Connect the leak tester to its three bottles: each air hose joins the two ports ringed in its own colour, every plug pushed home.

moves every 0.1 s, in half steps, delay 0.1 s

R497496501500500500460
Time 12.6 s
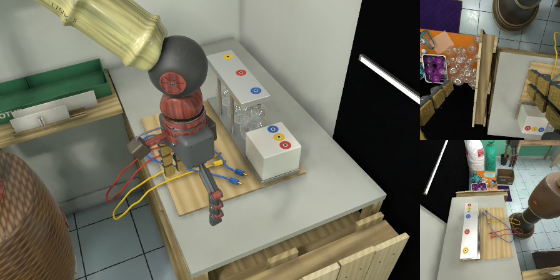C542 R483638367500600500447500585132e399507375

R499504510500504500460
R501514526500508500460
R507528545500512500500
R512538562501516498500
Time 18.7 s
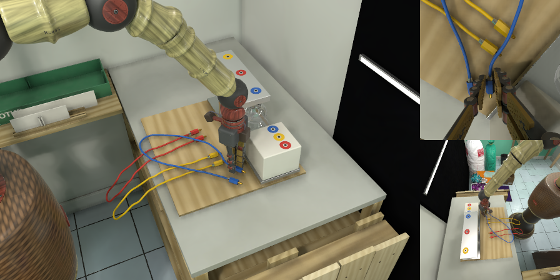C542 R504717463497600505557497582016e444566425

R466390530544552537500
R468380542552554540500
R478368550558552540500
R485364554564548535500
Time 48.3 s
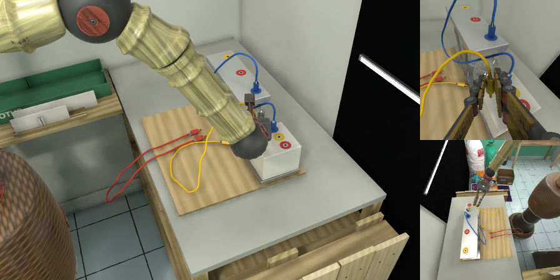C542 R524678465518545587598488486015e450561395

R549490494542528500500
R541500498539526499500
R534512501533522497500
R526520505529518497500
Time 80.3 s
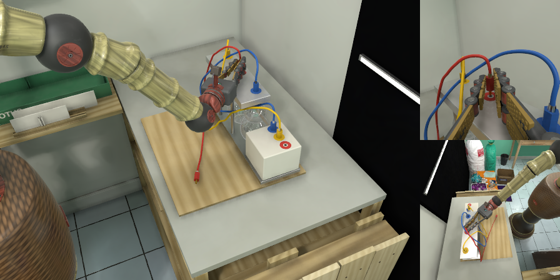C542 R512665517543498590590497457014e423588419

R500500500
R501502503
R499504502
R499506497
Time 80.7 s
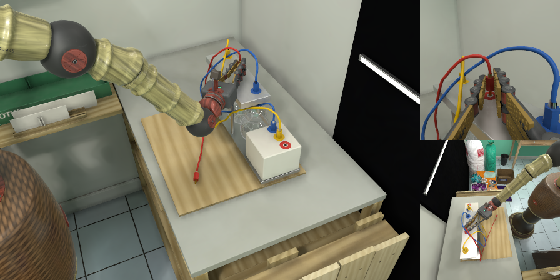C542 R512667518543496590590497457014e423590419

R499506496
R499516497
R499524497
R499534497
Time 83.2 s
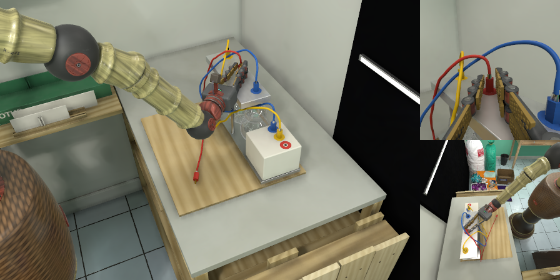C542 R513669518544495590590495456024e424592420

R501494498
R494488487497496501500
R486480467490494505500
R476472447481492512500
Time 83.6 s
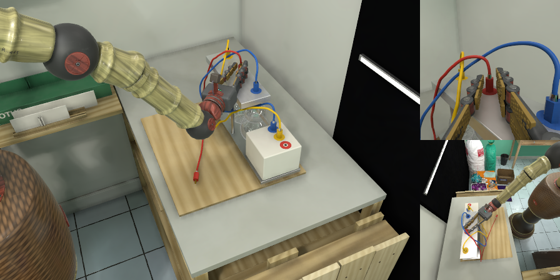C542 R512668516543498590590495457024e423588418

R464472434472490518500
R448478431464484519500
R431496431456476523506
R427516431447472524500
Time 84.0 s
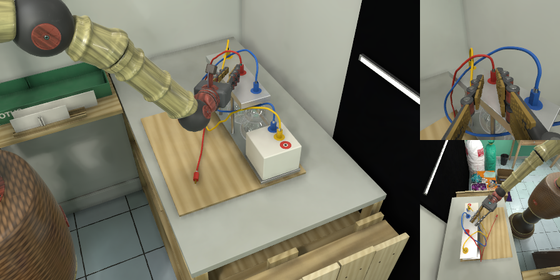C542 R501664502531525591595499468024e418567409

R427536431439470523500
R431554431433472521500
R437566431429474519500
R446574432429476515500
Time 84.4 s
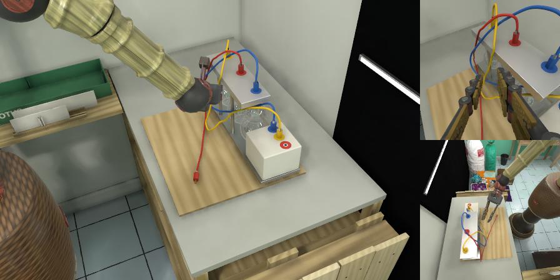C542 R487675488508566574599503486030e418550408

R454578433430478511500
R461580435432482507500
R471576439435486504500
R477572445441492500500
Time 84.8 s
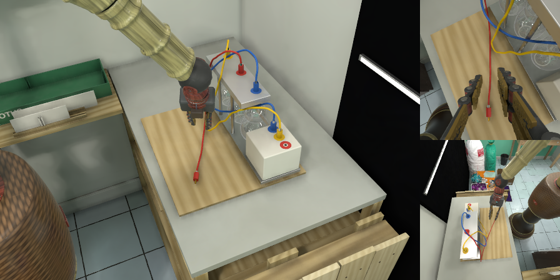C542 R479691475496593536600506497030e424545417

R483566452448496496500e520528562
R486556461455500495500e510536555
R492544469464504494500
R495530479477506494500
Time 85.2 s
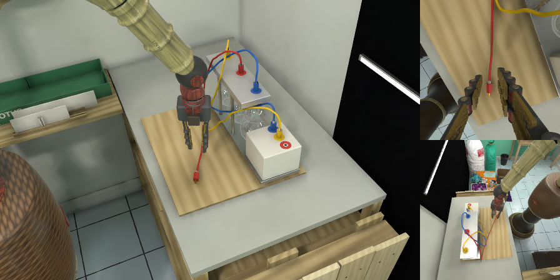C542 R477704467498600505600502496030e426550427

hold
hold
hold
hold
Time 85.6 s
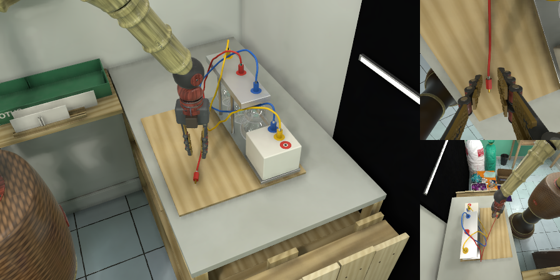C542 R477706466499600501600501494030e426551429

hold
hold
R500498500
hold
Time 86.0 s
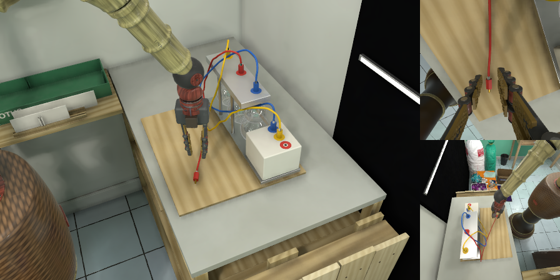C542 R477706467500600501600501494030e426552429

hold
R498498495
R497500490
R495504483498502499500
R495510477498504499500
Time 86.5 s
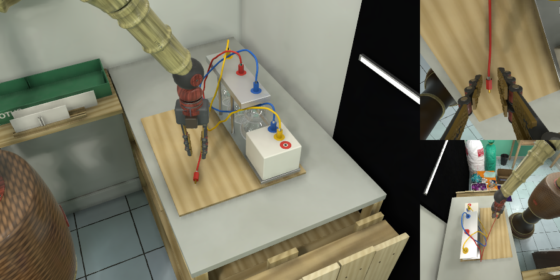C542 R476706466499600501600501494030e426552429

R494520475501504498500
R494532475501504498500
R494540476500504500500
R495548483
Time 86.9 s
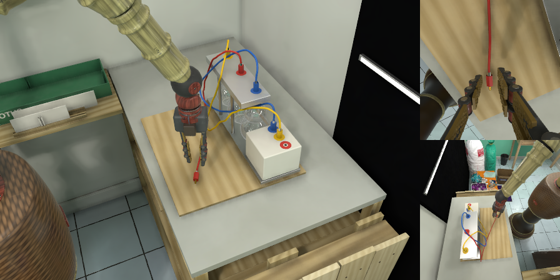C542 R475712461500600500600500491030e428555428

R497550490500502500500
R498542495
R499526497501500498470
R499512497
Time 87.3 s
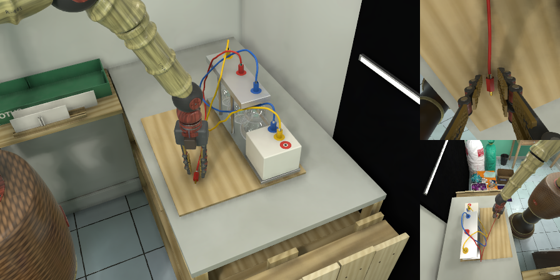C542 R475722460500600500599500490030e431562430

hold
R499498497500500500500
hold
hold
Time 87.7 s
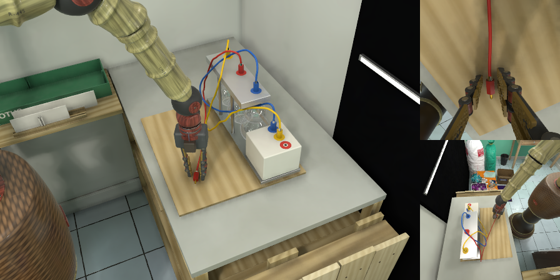C542 R475723460500600500600500490022e431563430

hold
hold
hold
hold
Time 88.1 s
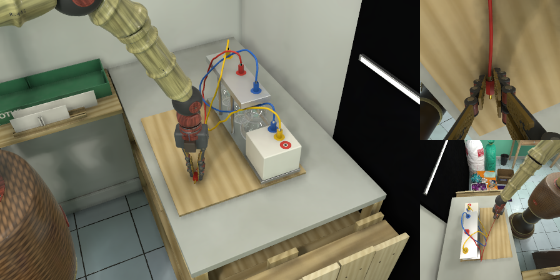C542 R475723460500600500600500490014e431563430

R499498496
R499496496
R499496496
hold
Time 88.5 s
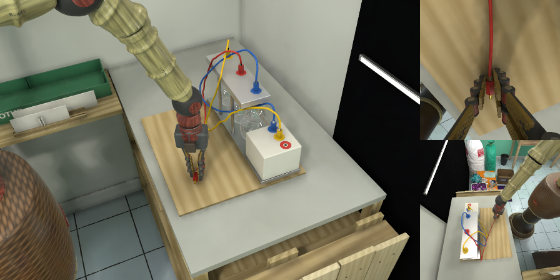C542 R475723460500600500600500490014e431563430

hold
hold
R506476496510500501500
R515452493520502503500
R534432489529508502500
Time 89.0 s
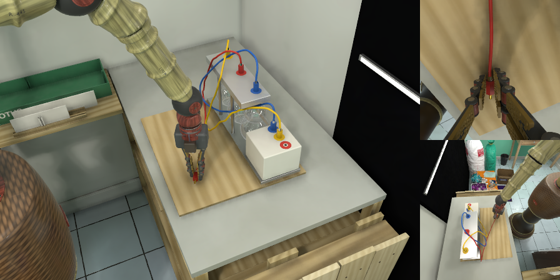C542 R476721460500600504600500490013e431559426

R550426484536512500500
R571420485544514496500
R584418483549518492500
R597418484558520487500
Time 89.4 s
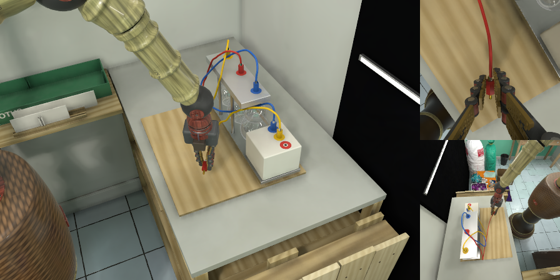C542 R488706457503595530598503482013e430553410

R605418484562522482500
R616420484566524477500
R621426483568524471500
R620442485567522467500
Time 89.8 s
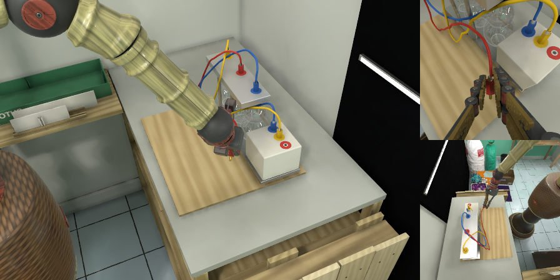C542 R510690454521572566595502468013e429561393

R617456487563522465500
R605476493557518465500
R589492500552514468500
R559508513545506474500
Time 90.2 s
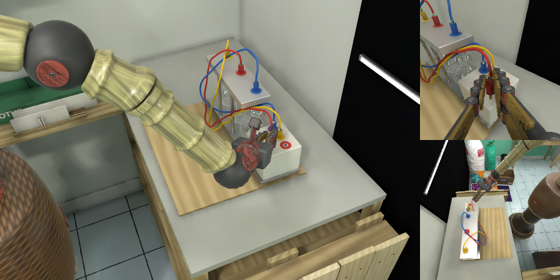C542 R534683452543533584590496456013e436584387

R536516525539498480500
R516518531531494485500
R506516530525494490500
R499508521515496493500
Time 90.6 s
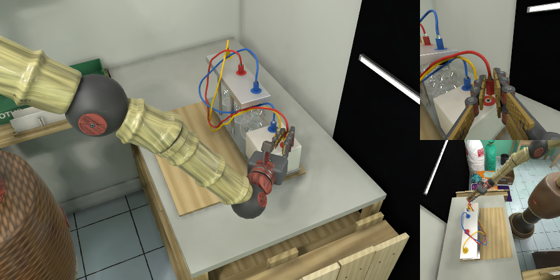C542 R542686457544505590590496456013e443605388

hold
Re491530501
Re491526501
Re496524501
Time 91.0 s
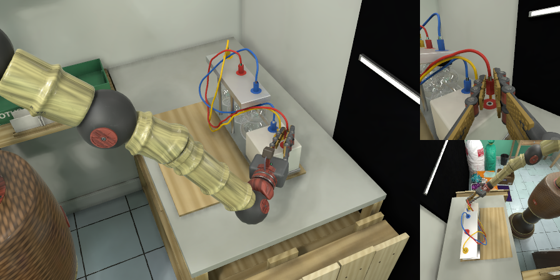C542 R542687459543499590590496457013e442609389

Re499520502
hold
R497496501
R496498501
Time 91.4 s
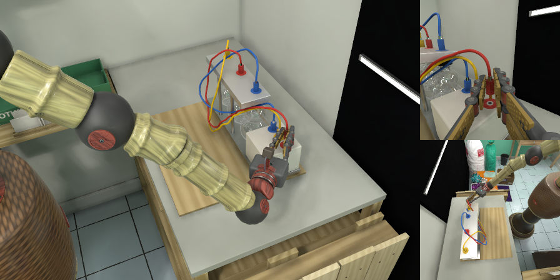C542 R542687459543500590590496457013e442609389

R494500498
R494504498
R494506498
R497506501
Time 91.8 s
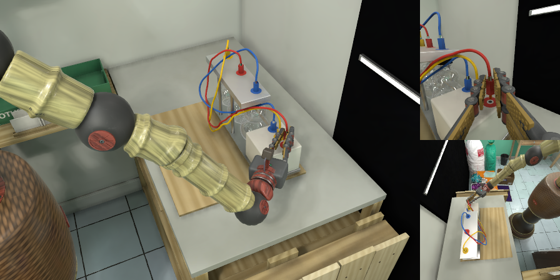C542 R542689458543500590590496457013e442610389

R499504504
R498502506
R498504506
R498508506
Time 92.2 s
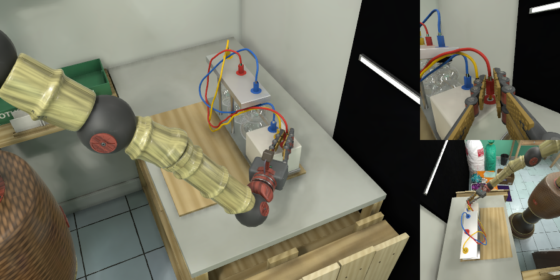C542 R542690459543499590590496457013e443612389

R499512504
R497522503
R497532503499500502500
R497542503
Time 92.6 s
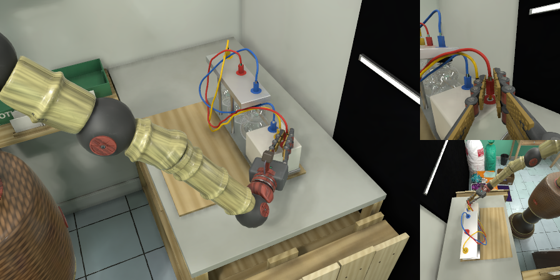C542 R542690458542498591590495458013e444614389

R495554502
R495546502
R495556502
R495556502
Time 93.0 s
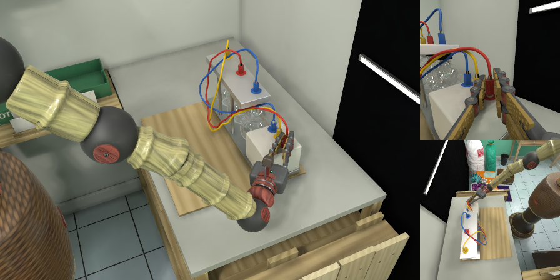C542 R542692459542495591591496458014e445620389

R495554502
hold
hold
R495532502
R495516502
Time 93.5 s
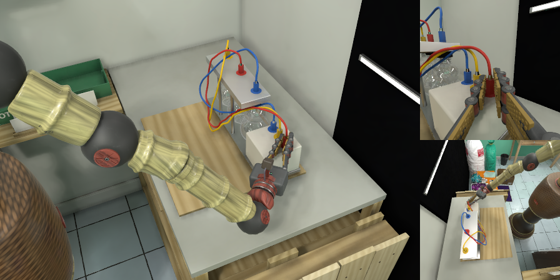C542 R542694459542495591591495458013e445620389

R495506502
R495498502492502504511
R496496501
hold
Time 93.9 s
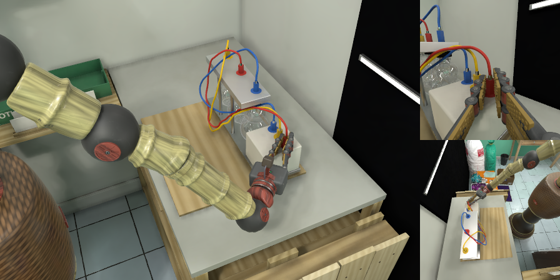C542 R542693459543498590590496457013e444616389

R496496501497500501500
hold
hold
hold
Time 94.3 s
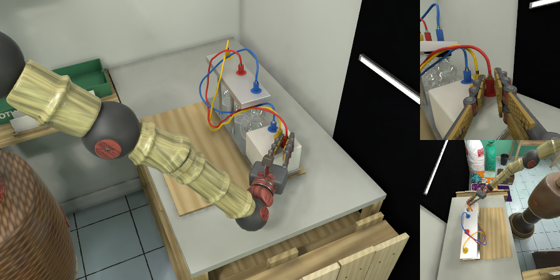C542 R542694459543499590590497457024e444615389

hold
R494494498
R493490489497500501500
R489482477495500502500
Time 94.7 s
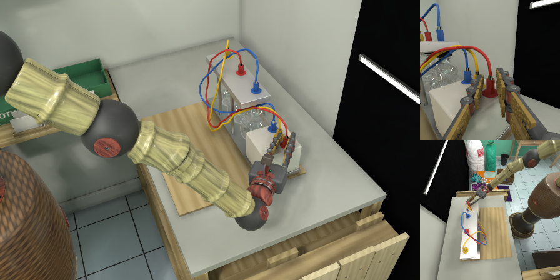C542 R542693458543500590590497457025e443613388

R487468470495502502500
R487456472496502501540
R488444479498500499540
R491436484500500500540
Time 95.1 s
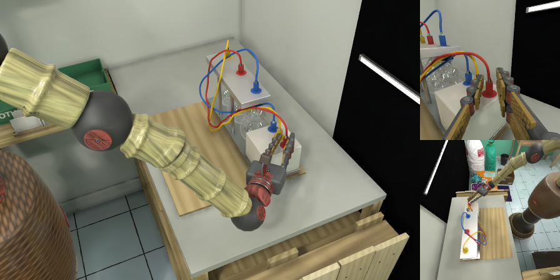C542 R540687452544503590590496456025e441603385

R490434486503498499540e484464492
R491432488503498499540
R490434492503498499540
R491436495503498497540
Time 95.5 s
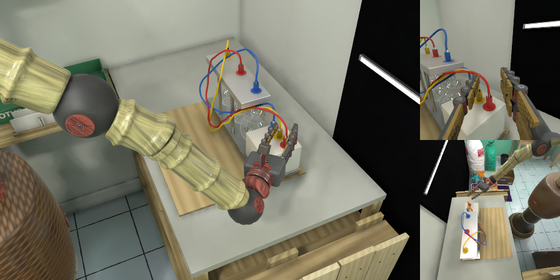C542 R539674449544502590590497456050e437593384

R491444497503498497540
R492456497503498499540
R494472498503498499540
R496488499500498500540
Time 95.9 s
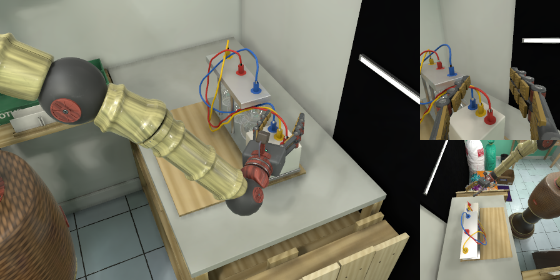C542 R537664449543500590590496457086e435587383

R497496501500500500540
R497496501500500500533
hold
hold
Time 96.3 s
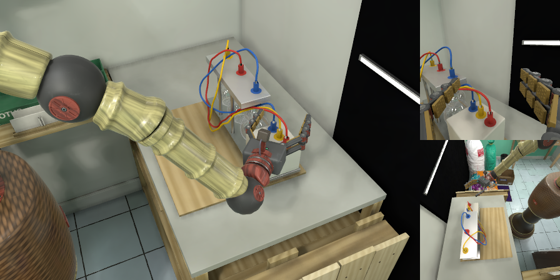C542 R537663449543500590590496457121e435587383

hold
R495494502
hold
hold
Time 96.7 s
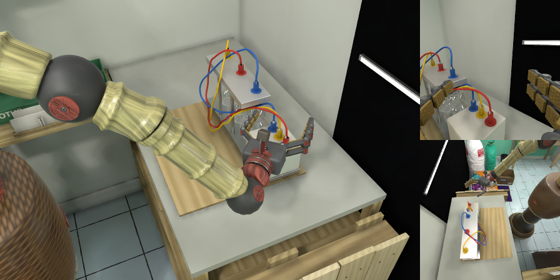C542 R537663449543500590590496457132e435586383

hold
hold
hold
hold
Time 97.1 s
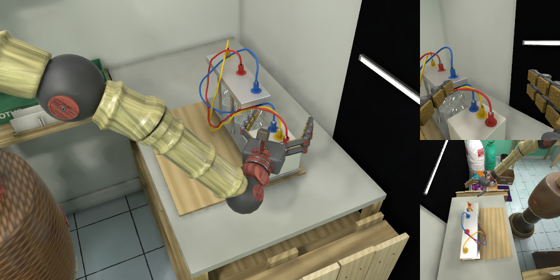C542 R537663449543500590590496457132e435587383

hold
hold
hold
hold
